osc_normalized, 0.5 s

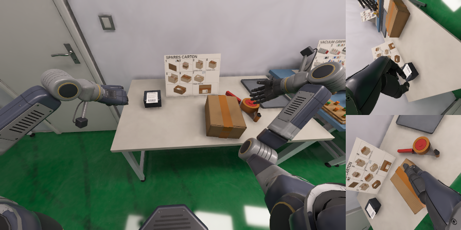R 566 -363 1055, 47 81 -37, 46 -57 -68, 29, tips 56 104 74, 27 143 96, 5 154 102, -18 145 97, -40 123 85. L 541 214 1009, 60 24 -76, -18 97 17, 2, tips 16 -34 122, 16 -58 123, 6 -44 73, -10 -40 66, -22 -39 59. Base. Head -3 47. Camera 113 -4 1381, 68 -4 -73, -5 -100 0

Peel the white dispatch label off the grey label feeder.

[0.000, -0.002, -0.001, 0.000, 0.000, 0.000, 0.39, 0.000, 0.000, 0.000, 0.000, 0.000, 0.000, 0.000, 0.000, 0.000, 0.000, 0.000, 0.000, 0.000, 0.000, 0.000, 0.128, -0.077, -0.118, 0.357, -0.165, -0.381, 0.77, -0.004, 0.062, 0.017, -0.008, -0.073, 0.017, 0.000, -0.001, 0.012, 0.000, 0.000, 0.010, 0.005, 0.003, 0.008, 0.000, 0.000, 0.000, 0.000, 0.000]
